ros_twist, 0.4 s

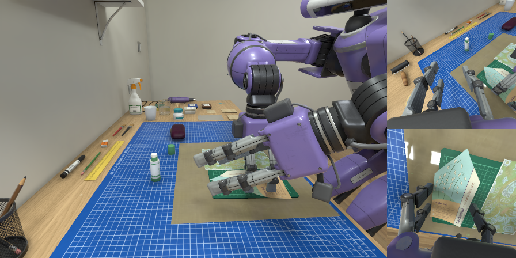R 511 245 43, -1 -1 -100, -1 -100 1, 98. L 627 396 157, 75 -43 -50, -50 -87 0, 58. Camera 684 744 339, -3 -95 -31, -100 3 -1

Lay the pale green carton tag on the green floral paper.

right_twist: {linear: {x: 0.000, y: 0.000, z: -0.017}, angular: {x: 0.01, y: -0.01, z: 0.00}}
right_gripper: {position: 0.106}
left_twist: {linear: {x: 0.000, y: 0.000, z: 0.000}, angular: {x: 0.00, y: 0.00, z: 0.00}}
left_gripper: {position: 0.058}
